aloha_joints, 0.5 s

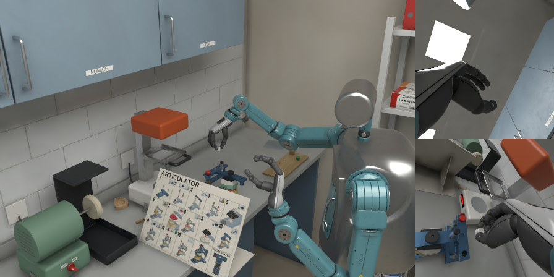R joints 67 36 -20 76 54 -93 -10, 600 -336 1156, -1 0 -100, 92 39 -1, 9, tips 16 36 123, 24 60 125, 6 59 124. L joints 0 8 -1 138 6 25 -6, 384 217 1343, 85 -6 52, 53 9 -85, 36, tips 15 -21 124, 24 -72 126, 6 -72 125. Torso joints 387. Base. Camera 270 1334 1896, 21 -90 -38, -98 -22 -2
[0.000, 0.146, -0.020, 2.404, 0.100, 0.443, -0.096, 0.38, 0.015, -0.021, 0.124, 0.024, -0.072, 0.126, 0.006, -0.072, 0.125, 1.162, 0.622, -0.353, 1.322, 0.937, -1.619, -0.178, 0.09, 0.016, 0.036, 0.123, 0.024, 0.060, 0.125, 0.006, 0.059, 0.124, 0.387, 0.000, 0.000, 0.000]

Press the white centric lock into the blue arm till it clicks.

[0.000, 0.148, -0.019, 2.404, 0.100, 0.442, -0.095, 0.38, 0.015, -0.021, 0.124, 0.024, -0.072, 0.126, 0.006, -0.072, 0.125, 1.075, 0.585, -0.365, 1.255, 0.959, -1.494, -0.317, 0.00, 0.017, 0.051, 0.118, 0.023, 0.052, 0.122, 0.006, 0.053, 0.122, 0.387, 0.000, 0.000, 0.000]
